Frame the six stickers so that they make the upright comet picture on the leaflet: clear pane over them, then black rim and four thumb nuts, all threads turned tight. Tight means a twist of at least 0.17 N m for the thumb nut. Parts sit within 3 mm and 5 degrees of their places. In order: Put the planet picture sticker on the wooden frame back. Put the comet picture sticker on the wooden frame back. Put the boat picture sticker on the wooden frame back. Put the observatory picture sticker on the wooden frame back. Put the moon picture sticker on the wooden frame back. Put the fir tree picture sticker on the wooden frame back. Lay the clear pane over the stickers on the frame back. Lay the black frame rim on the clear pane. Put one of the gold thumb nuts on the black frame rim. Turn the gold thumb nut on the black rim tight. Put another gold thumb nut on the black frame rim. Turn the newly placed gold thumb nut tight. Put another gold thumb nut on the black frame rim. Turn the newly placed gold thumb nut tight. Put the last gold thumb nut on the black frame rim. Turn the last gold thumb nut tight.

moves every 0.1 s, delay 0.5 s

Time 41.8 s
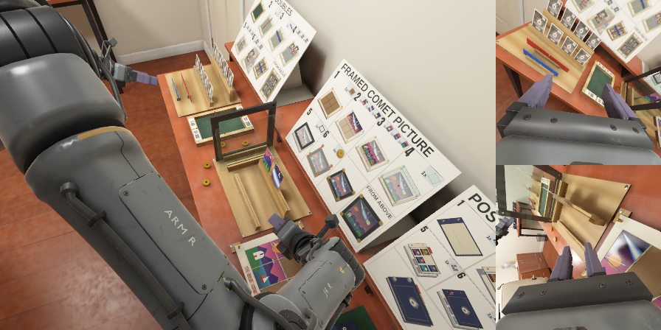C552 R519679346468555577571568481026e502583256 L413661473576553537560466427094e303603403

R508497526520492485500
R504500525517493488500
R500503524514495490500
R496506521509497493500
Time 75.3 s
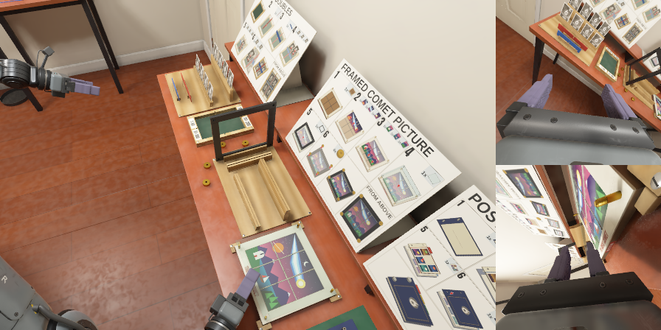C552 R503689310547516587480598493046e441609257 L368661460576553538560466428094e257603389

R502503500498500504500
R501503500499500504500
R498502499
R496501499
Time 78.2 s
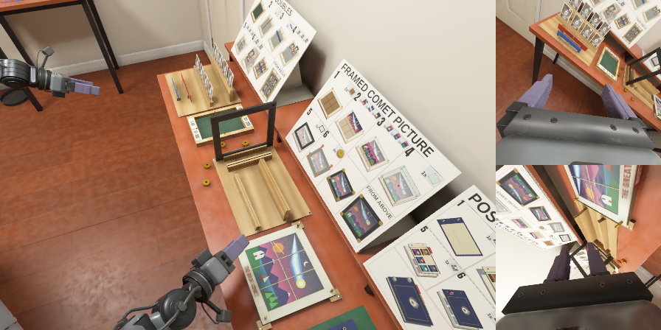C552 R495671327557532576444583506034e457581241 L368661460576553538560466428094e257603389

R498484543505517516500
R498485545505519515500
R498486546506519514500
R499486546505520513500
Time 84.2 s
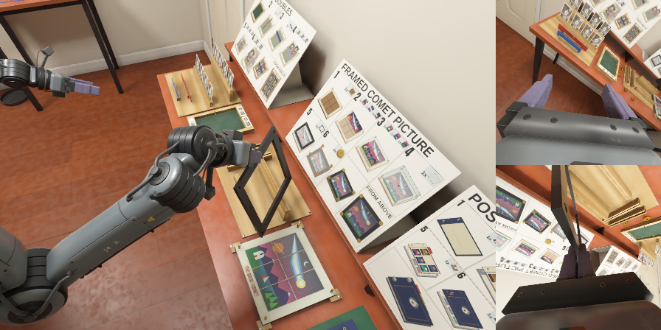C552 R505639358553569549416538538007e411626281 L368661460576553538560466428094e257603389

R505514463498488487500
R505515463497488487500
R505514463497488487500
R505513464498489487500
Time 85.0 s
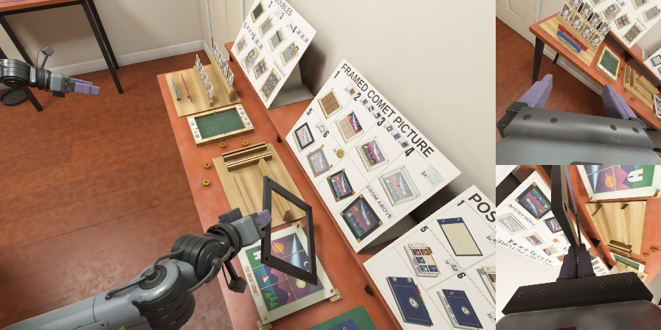C552 R510652325555551566430571503007e402615251 L368661460576553538560466428094e257603389

R488527494503492485500
R487529497503493485500
R487528498504493485500
R488526498504493486500
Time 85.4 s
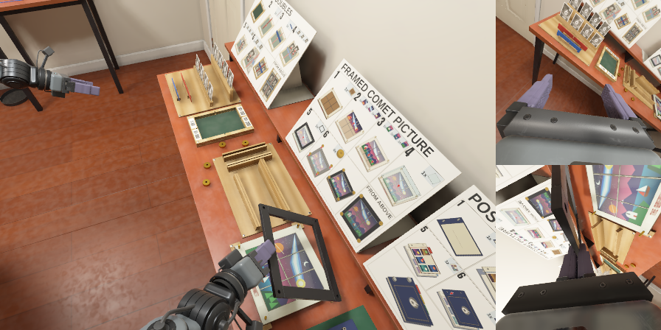C552 R511659312554540574447584492007e403611245 L368661460576553538560466428094e257603389

R490524498503494487500
R493522498502496490500
R496518499501497494500
R498515500500499497500
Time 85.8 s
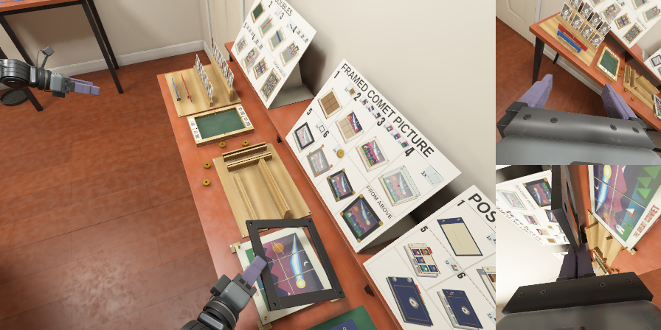C552 R505672310552524582469595493007e405612246 L368661460576553538560466428094e257603389

R500514500500500498500
R499512500501500499500
R500507501
R500504500500500499500
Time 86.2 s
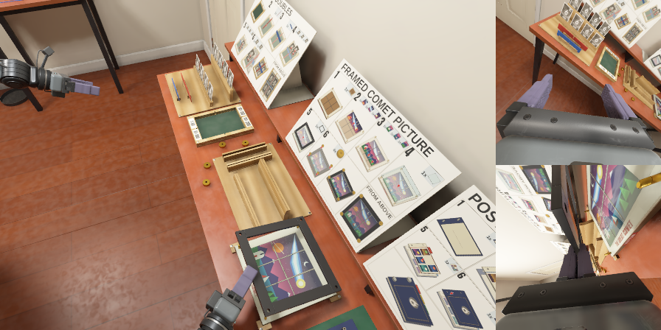C552 R501681310549513586484599494007e414613248 L367661460576553538560466428094e257603389

hold
hold
hold
R501500500501500499500
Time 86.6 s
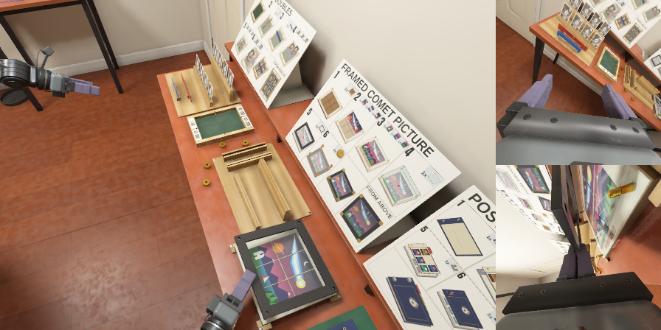C552 R501686310549511587486599495007e418614251 L368661460576553538560466428094e257603389

R501500501
R501501501
R500502500
R500502500
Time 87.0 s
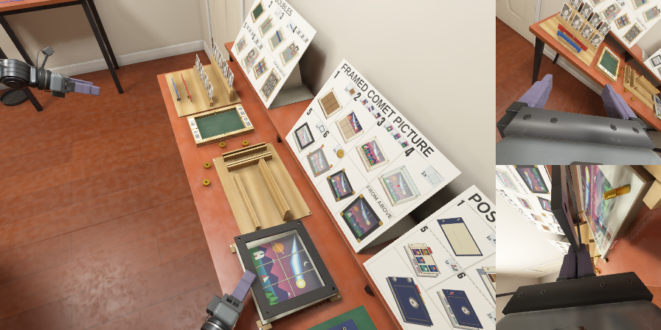C552 R501687309549511587487599495007e418614251 L368661460576553538560466428094e257603389

R500501500
R500501500
R500502500
R500502501
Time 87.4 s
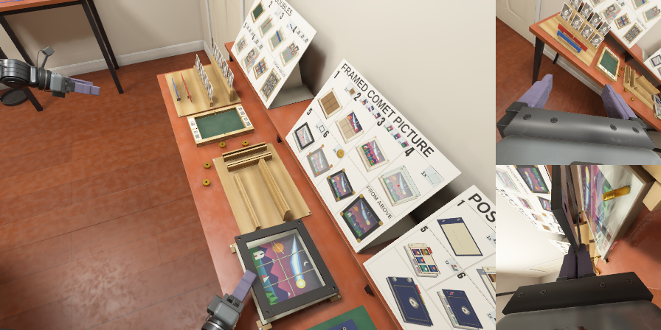C552 R501687310549510587487599496007e419614252 L368661460576553538560466428094e258603389

R500502500
R500502500
R500502500
R500502500500500501500
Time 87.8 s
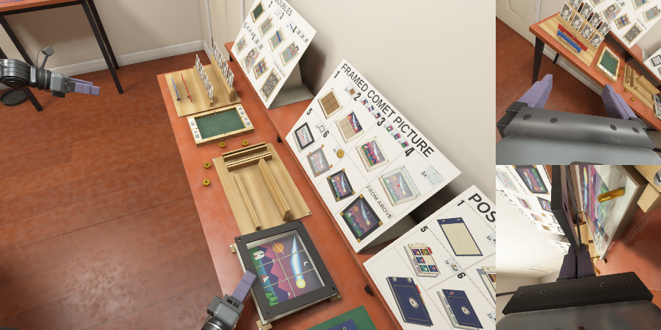C552 R501688310549510587487599496007e420614252 L368661460576553538560466428094e257603389

R500501500499500502500
R500500500499500503500
R500500500499500503500
hold
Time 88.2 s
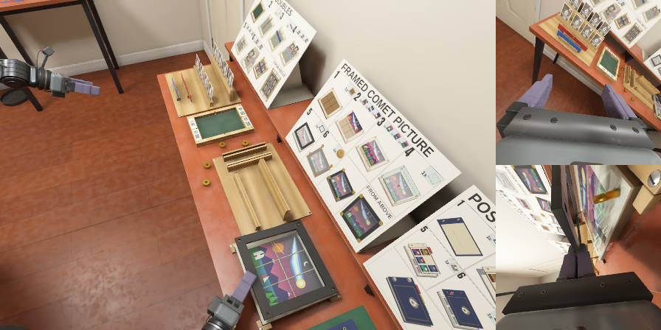C552 R501689310549510587487599496007e421614253 L368661460576553538560466428094e257603389

R500500500
hold
hold
R500500500500500500539
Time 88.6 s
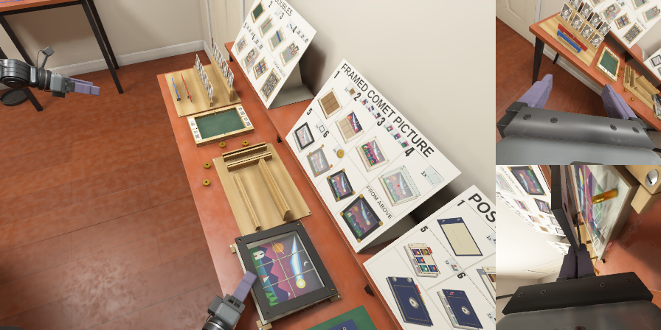C552 R502689310549513586484599494007e420614253 L368661460576553538560466428094e258603389

hold
hold
hold
hold
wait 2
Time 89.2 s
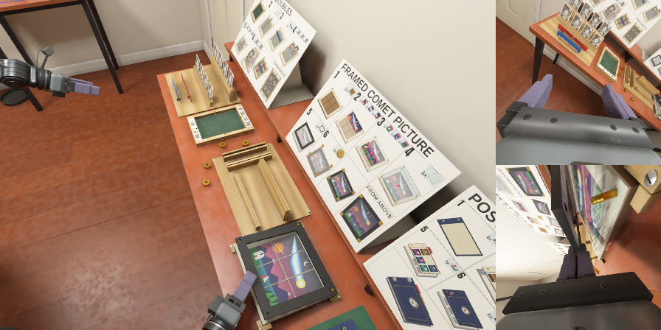C552 R502690310548514586483598494007e420614252 L368661460576553538560466428094e257603389

hold
R500501500500500501500
R501502500499500503500
R501503500499500504500
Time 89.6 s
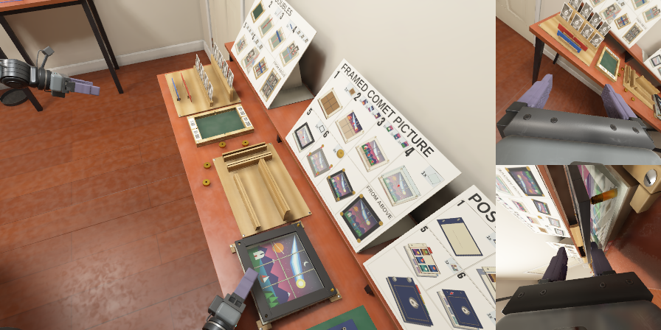C552 R502690310548514586483598494046e420614252 L368661460576553538560466428094e257603389

R501503500499500504500
R500502499499500504500
R497500499
R494500498
R492500497
R492500496
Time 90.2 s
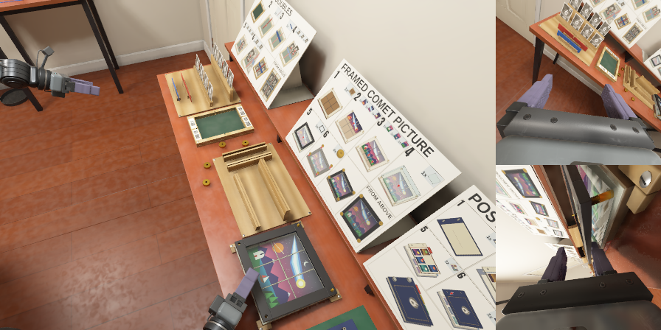C552 R502691310548517586478597493046e420614252 L368661460576553538560466428094e258603389

R492499496
R491493497
R490484497e479498491
R492478497
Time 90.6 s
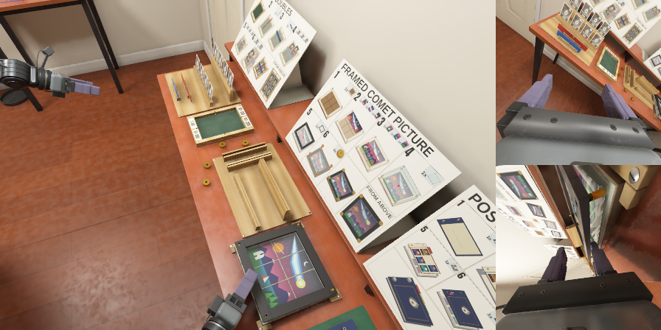C552 R500691309547519586476597492046e418614251 L368661460576553538560466428094e257603389

R494479498
R497485499
R499493500
hold
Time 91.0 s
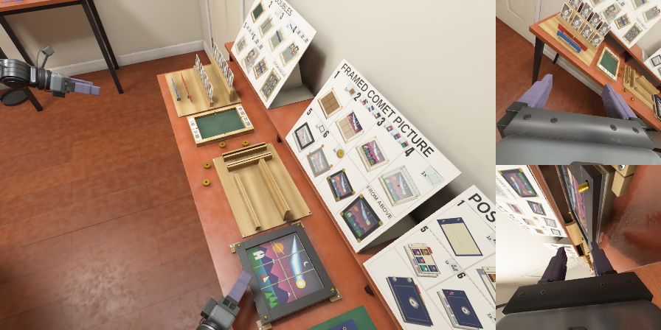C552 R496689308547519586476597492046e412613248 L368661460576553538560466428094e257603389

hold
R493502505496498501496
R484503510491497502500
R473505517485496504500
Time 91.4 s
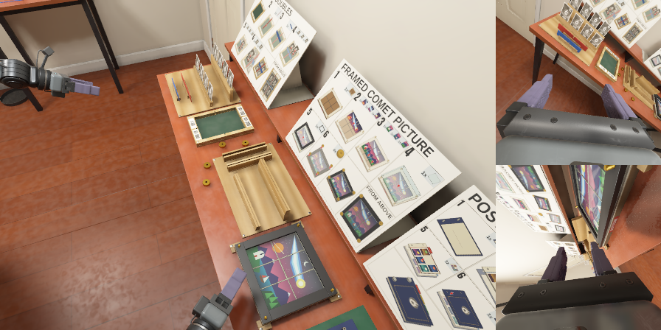C552 R494681307547519586476597492046e406611245 L368661460576553538560466428094e257603389

R463507523480494505500
R457508526477492506500e474491492
R454508527476492506500
R454508527476492506500
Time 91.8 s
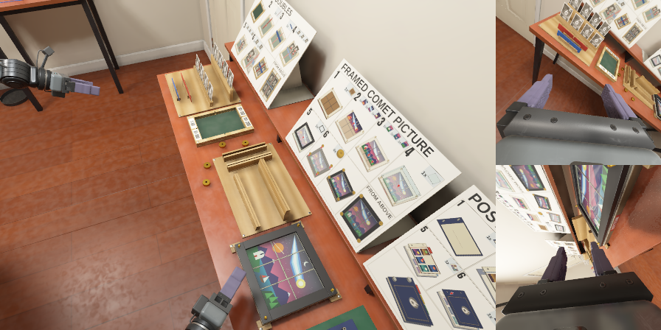C552 R492681308545523586475596487046e403610243 L368661460576553538560466428094e257603389

R455508525476493507500
R456509525476493507500
R455511525476492506500e499509511
R455511524477492506500e500514517
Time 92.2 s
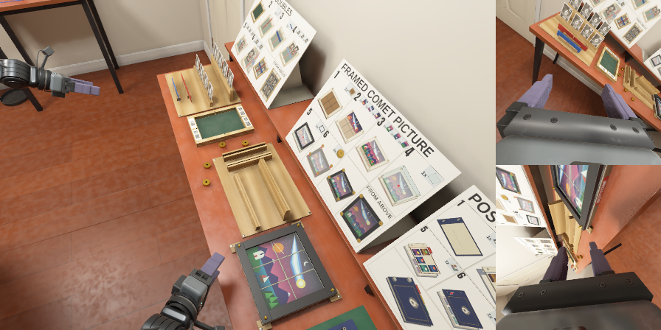C552 R478684317536548580471587460042e394607241 L368661460576553538560466428094e257603389

R456512523478493506500e502517522
R457513523477493506500e505519527
R457512523477493506500
R460511521478494506500
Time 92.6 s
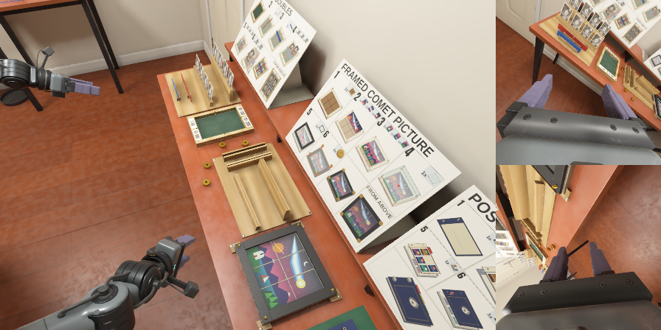C552 R455688330521580556471560425042e389607242 L368661460576553538560466428094e257603389

R467510516480494506500
R479508510486496504500
R489506505492497502500
R496503500496499501500
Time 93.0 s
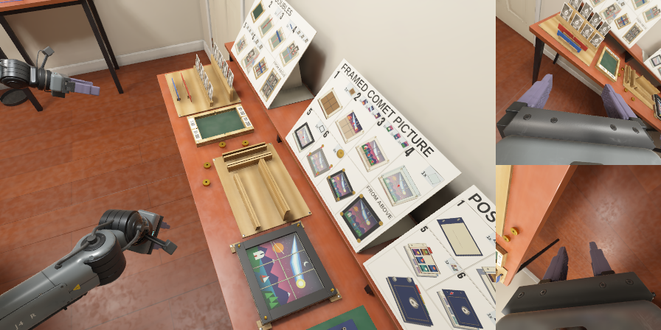C552 R438693339509595531476532409042e390613249 L368661460576553538560466428094e257603389

hold
hold
hold
B504500500
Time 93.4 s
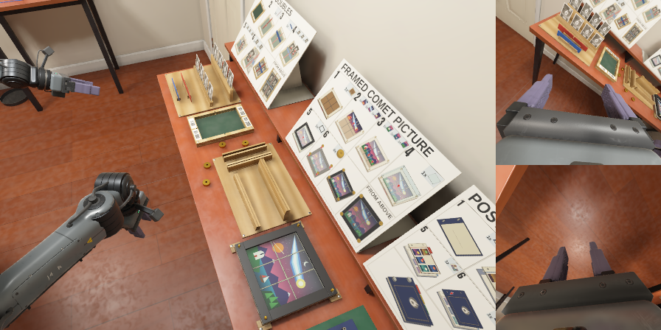C552 R423697347501600502483502402042e397621263 L368661460576553538560466428094e257603389

B513500500
B525500500
R503499503 B538500500
B549500501
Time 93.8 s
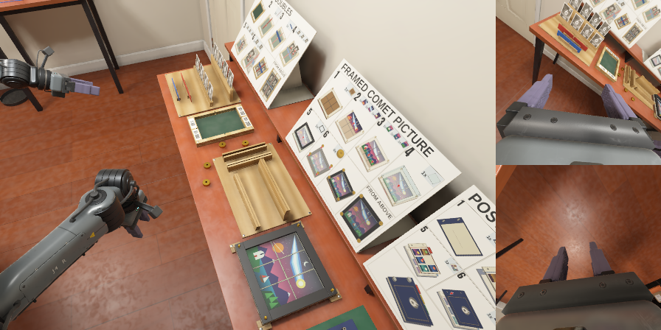C552 R422698347500600500483500401042e396621264 L368661460576553538560466428094e257603389

B556500501
B559500500
B560500500
B558500501
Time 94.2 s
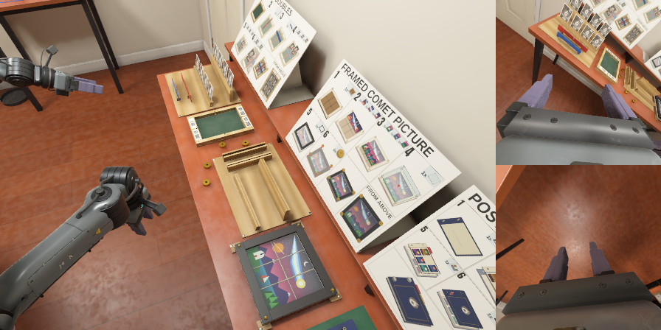C552 R426698350500600500483500401042e400621268 L371662463576553538560466428094e261603392

B553500501
B544500500
B533500500
B521500500
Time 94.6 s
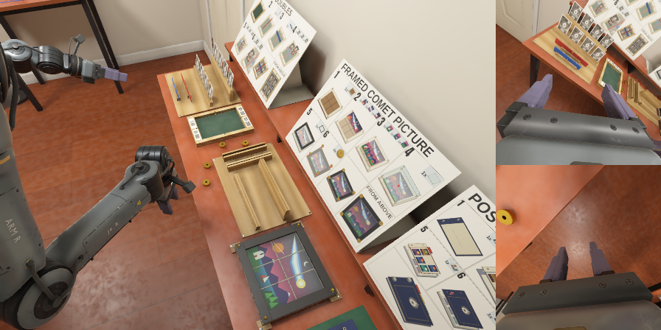C552 R443698367500600500483500401042e417621284 L388661481576553538560466428094e278603409

B509500500
hold
hold
hold
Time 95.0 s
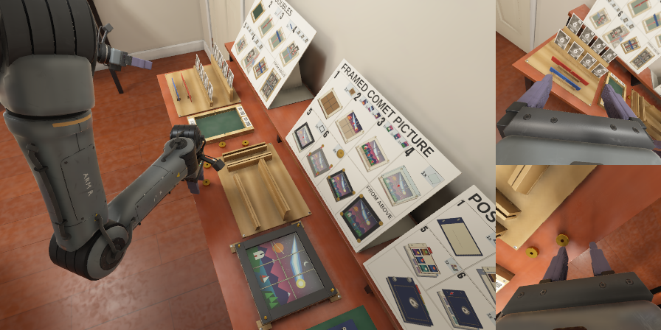C552 R460698385500600500483500401042e434621301 L405661498576553538560466428094e295603426

hold
hold
hold
R502506502
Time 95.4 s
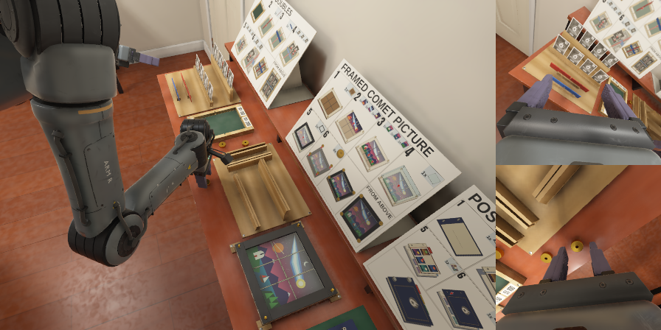C552 R464698388500600500483500401042e438621305 L409662501575553538560466428094e299603430

R505511504
R504512503
R501510501
R500506499
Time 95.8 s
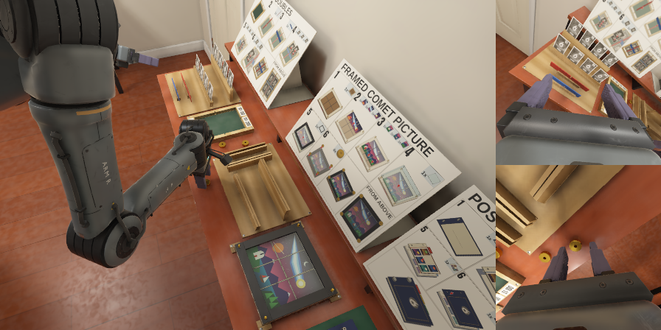C552 R464698388500600500483500401042e438621305 L409661501576553538560466428094e299603430

hold
R500501500
R500500500500500500474
R500500500
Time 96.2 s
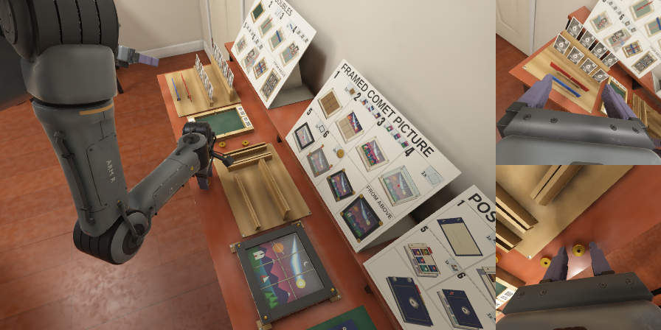C552 R465702389500600500483500401042e441622307 L409661501576553538560466428094e299603430

hold
hold
hold
hold
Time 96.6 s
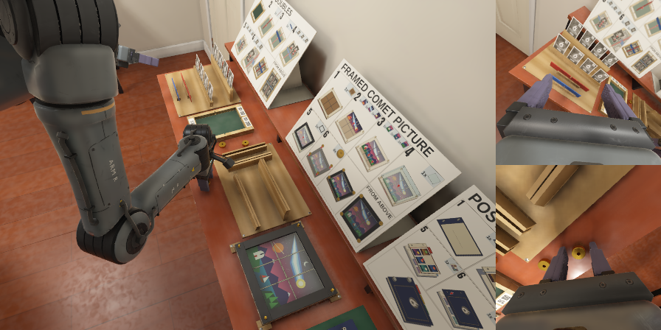C552 R465703389500600500483500401042e441622307 L409661501576553538560466428094e299603430

R500499500
R500495500500498500500
R500490500500496500500
R501483497500493500500
